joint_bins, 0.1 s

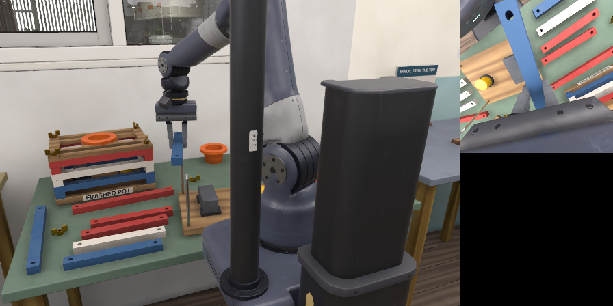R joints -25 20 96 0 63 39, 408 166 226, 0 1 -100, 25 97 1, 26. Torso joints 499. Base. Camera -545 362 549, 88 -33 -34, -35 -94 0

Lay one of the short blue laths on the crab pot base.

129 129 132 128 122 123 1 128 128 128 128
